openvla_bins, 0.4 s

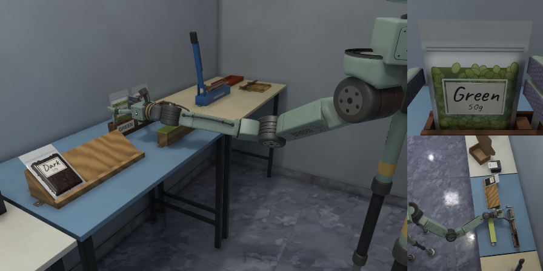R -327 -120 1173, -86 -20 47, 51 -35 79, 105. Base. Camera 484, 0 -92 -40

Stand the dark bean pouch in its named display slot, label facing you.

151 136 98 123 131 121 224 128 128 128
